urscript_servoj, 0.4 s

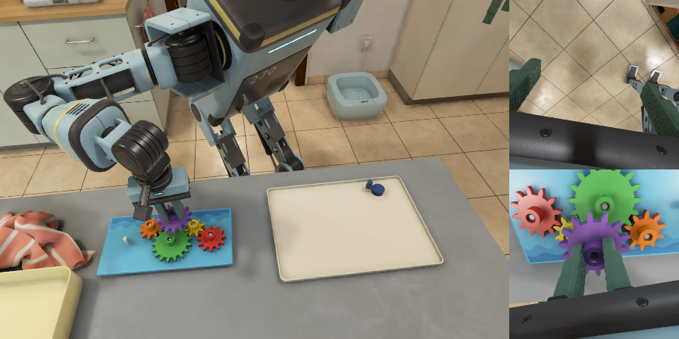R joints 130 109 -95 132 -89 93 -127, 292 -475 92, 2 3 -100, -49 -87 -3, 20. L joints 14 113 24 84 111 -98 4, 442 562 264, 0 0 -100, 0 -100 0, 110. Torso joints 359. Base. Camera 711 -571 673, -52 41 -75, 65 76 -3
servoj([2.2710, 1.8980, -1.6638, 2.3104, -1.5497, 1.6273, -2.2173]) # right
rq_move(209) # right
servoj([0.2474, 1.9717, 0.4203, 1.4662, 1.9459, -1.7130, 0.0642]) # left
rq_move(0) # left
set_torso([0.359])
set_base([0.000, 0.000, 0.0000])

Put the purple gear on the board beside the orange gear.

servoj([2.2740, 2.0795, -1.6451, 2.1519, -1.5832, 1.6575, -2.3853]) # right
rq_move(255) # right
servoj([0.2463, 1.9728, 0.4203, 1.4658, 1.9458, -1.7126, 0.0641]) # left
set_base([0.000, 0.000, -0.0001])
